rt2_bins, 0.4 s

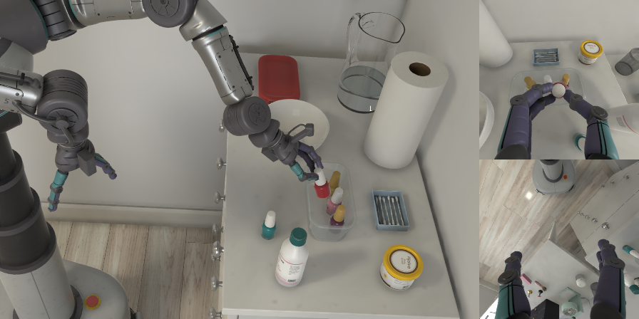R 325 25 232, 0 0 -100, 0 100 0, 83, tips 0 -50 96, 8 49 97, -8 49 97. L 494 386 139, 62 46 -64, 58 -81 -2, 8, tips 0 10 95, 8 -11 96, -8 -9 96. Camera 833 -211 899, -44 50 -74, 70 71 7

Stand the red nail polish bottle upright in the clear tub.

0 127 128 104 128 128 128 0 128 128 128 128 128 128 128 128 128 128 128 127 128 128 128 255 128 128 128 128 128 128 128 128 128
